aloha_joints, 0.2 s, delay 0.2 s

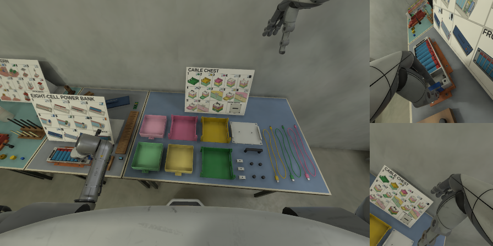R joints 69 72 -35 99 -107 89 -142, 630 -293 554, 0 0 -100, 100 0 0, 104, tips 9 -10 133, 25 112 135, 7 113 135, -11 113 131. L joints -6 18 2 95 -20 -88 88, 412 541 29, 1 1 -100, -1 -100 -1, 3, tips 16 -37 134, 18 -63 135, 7 -49 68, -11 -47 60. Torso joints 877. Base. Camera 126 1 784, 57 1 -82, 1 -100 0
[-0.097, 0.313, 0.033, 1.664, -0.344, -1.544, 1.542, 0.03, 0.016, -0.037, 0.134, 0.018, -0.063, 0.135, 0.007, -0.049, 0.068, -0.011, -0.047, 0.060, 1.207, 1.259, -0.619, 1.732, -1.868, 1.548, -2.470, 1.00, 0.009, -0.010, 0.133, 0.025, 0.112, 0.135, 0.007, 0.113, 0.135, -0.011, 0.113, 0.131, 0.877, 0.000, 0.000, 0.000]

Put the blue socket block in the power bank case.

[-0.093, 0.317, 0.046, 1.658, -0.318, -1.539, 1.530, 0.00, 0.021, -0.051, 0.129, 0.020, -0.048, 0.129, 0.007, -0.048, 0.068, -0.011, -0.047, 0.060, 1.207, 1.259, -0.619, 1.731, -1.868, 1.548, -2.470, 1.00, 0.009, -0.010, 0.133, 0.025, 0.112, 0.135, 0.007, 0.113, 0.135, -0.011, 0.113, 0.131, 0.877, 0.000, 0.000, 0.000]
